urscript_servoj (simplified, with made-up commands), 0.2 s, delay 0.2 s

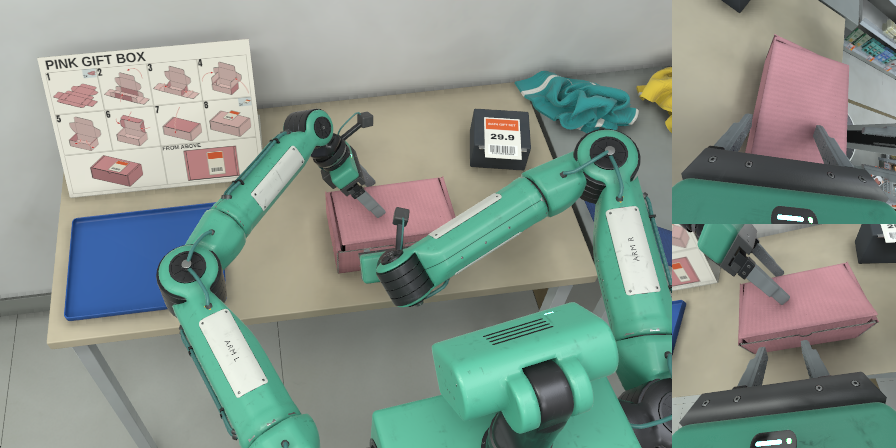R joints 104 12 -100 120 -122 95 -66, 526 27 110, 70 -6 -71, -9 -100 0, 50. L joints 92 20 -91 66 127 -79 -48, 675 7 92, -27 -54 -80, -96 8 27, 91. Torso joints 464. Base. Camera -208 282 1286, 57 -13 -81, -24 -97 -1
right: servoj([1.8225, 0.2080, -1.7456, 2.0907, -2.1378, 1.6575, -1.1592])
right: rq_move(139)
left: servoj([1.6015, 0.3517, -1.5806, 1.1453, 2.2153, -1.3767, -0.8301])
left: rq_move(44)
set_torso([0.464])
set_base([0.000, 0.000, 0.0000])

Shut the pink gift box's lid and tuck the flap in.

right: servoj([1.8557, 0.1932, -1.6986, 2.1289, -2.0758, 1.7072, -1.1317])
left: servoj([1.6048, 0.4336, -1.5897, 1.3334, 2.0651, -1.1782, -0.8367])
set_base([0.000, 0.000, 0.0002])
